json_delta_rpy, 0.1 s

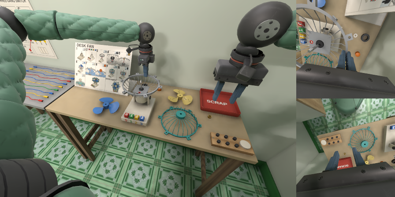R 517 -95 247, 1 -1 -100, -8 100 -1, 42. L 708 263 167, 0 0 -100, 100 8 0, 4. Camera 140 32 509, 71 27 -65, 36 -93 0

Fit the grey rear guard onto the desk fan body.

{"left": {"position": {"x": 0.1, "y": 0.2, "z": -2.2}, "grip": 0.00}}
